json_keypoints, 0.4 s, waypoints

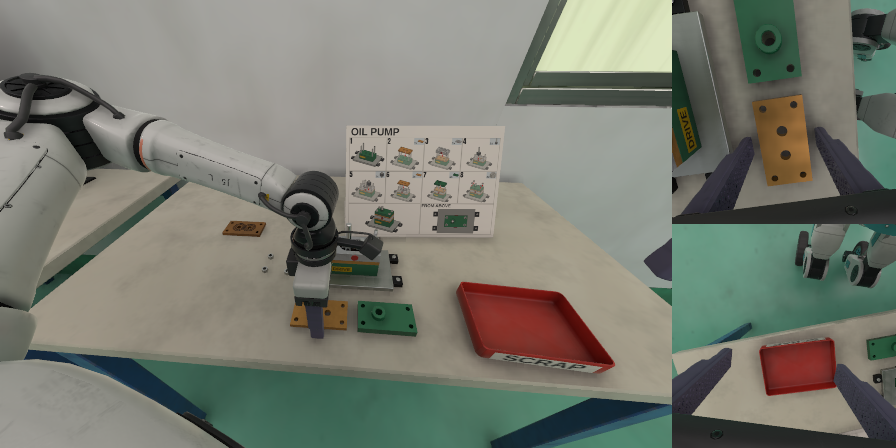R 400 -259 273, 0 1 -100, 0 100 1, 128. L 360 161 16, 0 0 -100, -94 -34 0, 77. Base. Head 24 38. Camera 149 35 429, 72 32 -62, 40 -92 0
{"right": {"points": [400.6, -260.1, 392.8, 400.1, -333.0, 272.2, 400.1, -185.0, 273.4]}, "left": {"points": [360.1, 161.4, 135.5, 314.2, 145.1, 15.7, 405.2, 177.8, 15.4]}, "base": [0.0, 0.0, 0.000], "head": [0.414, 0.668]}

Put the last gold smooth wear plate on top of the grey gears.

{"right": {"points": [400.3, -258.6, 392.6, 400.3, -332.5, 272.6, 400.2, -184.5, 272.7]}, "left": {"points": [358.5, 162.0, 133.6, 332.5, 152.8, 13.4, 386.1, 171.4, 13.7]}, "base": [-0.4, -0.1, 0.000], "head": [0.412, 0.667]}
